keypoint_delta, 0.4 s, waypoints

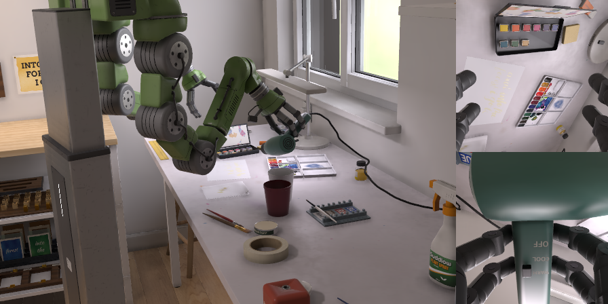R 183 439 1751, 63 77 2, -42 32 85, 29, tips 18 -21 146, 18 24 146, -18 23 146, -18 -22 146. L -91 440 2215, 51 86 -2, 79 -45 42, 109, tips 19 63 147, 18 -62 147, -18 -63 146, -18 63 147. Base. Camera 649, -1 27 96, 100 5 0

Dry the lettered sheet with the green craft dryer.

R435536593511482497529479472t500533483i500452471m500453472r500545473 L500501500503497502496501498t500500500i500500500m500500500r500500500 B500500500
